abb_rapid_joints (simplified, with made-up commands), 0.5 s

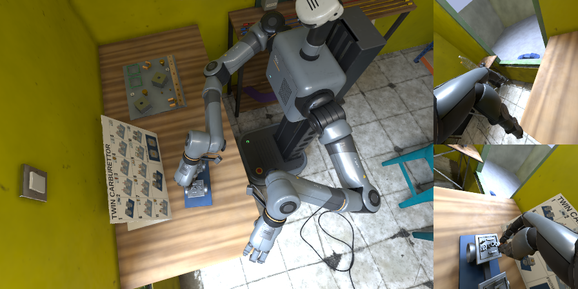R joints 76 1 -58 70 43 -72 40, 585 248 141, -1 -1 -100, 79 62 -1, 0, tips 17 39 123, 24 56 125, 6 45 63, -13 42 57. L joints -15 71 34 130 51 -103 65, 423 510 238, 1 0 -100, -64 -77 0, 96, tips 17 13 122, 29 -106 123, 6 -107 125, -18 -107 121. Torso joints 606. Base. Camera 523 502 1064, -8 -38 -92, -96 29 -3
T_ROB_R: MoveAbsJ [75.7,0.8,-57.9,69.5,43.4,-72.0,39.7], v10, fine, tool0;
T_ROB_R: g_MoveTo 0.0;
T_ROB_R: Set_thumb [16.5,38.9,123.4];
T_ROB_R: Set_index [24.3,56.4,124.7];
T_ROB_R: Set_middle [5.6,45.1,63.1];
T_ROB_R: Set_ring [-13.5,42.2,56.7];
T_ROB_L: MoveAbsJ [-15.0,70.9,34.4,129.9,50.7,-103.2,64.6], v10, fine, tool0;
T_ROB_L: g_MoveTo 96.0;
T_ROB_L: Set_thumb [16.9,12.6,122.0];
T_ROB_L: Set_index [29.1,-106.0,123.5];
T_ROB_L: Set_middle [5.6,-106.9,124.6];
T_ROB_L: Set_ring [-18.0,-107.0,121.0];
Set_torso [606.3];
Set_base [0.0,0.0,0.0];

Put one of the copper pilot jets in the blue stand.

T_ROB_R: MoveAbsJ [77.9,-1.4,-61.8,64.2,45.4,-67.0,41.1], v50, fine, tool0;
T_ROB_R: g_MoveTo 0.2;
T_ROB_R: Set_thumb [18.4,45.9,121.2];
T_ROB_R: Set_index [23.3,50.1,122.5];
T_ROB_R: Set_middle [5.6,45.2,63.1];
T_ROB_R: Set_ring [-13.3,41.4,57.5];
T_ROB_L: MoveAbsJ [-14.9,70.9,34.5,129.7,50.8,-103.1,64.4], v10, fine, tool0;
